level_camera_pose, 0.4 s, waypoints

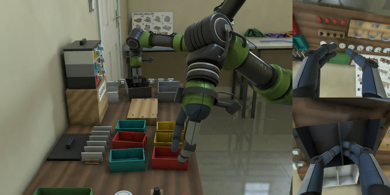R -61 475 1480, 1 100 -8, 15 -8 -99, 0, tips 0 -9 145, 12 9 146, -12 9 146. L 62 324 556, -25 97 1, -3 0 -100, 22, tips 0 20 145, 12 -19 146, -12 -19 146. Base. Camera 542, -1 35 94, 100 3 0
R485619620501600492515492401000t500500500i500500500m500500500 L516581389475597501497500400022t500500500i500500500m500500500 B500500500

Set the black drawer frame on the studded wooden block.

R486604598501600491507491401000t500531480i500477487m500477487
